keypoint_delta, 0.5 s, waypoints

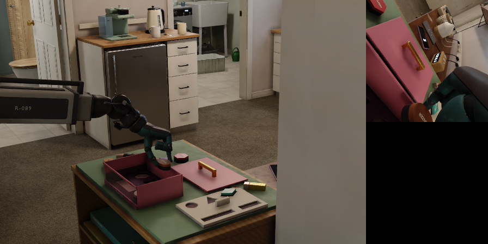R -80 629 1571, 24 92 -33, 86 -4 51, 15, tips 15 20 122, 15 69 123, 7 32 70, -8 28 64, -17 31 57. Base. Camera 1554, -1 30 95, 100 3 0

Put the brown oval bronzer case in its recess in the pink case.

R502501484513499507488501492t502512497i501488498m500500500r500500499l500500501 B500500500
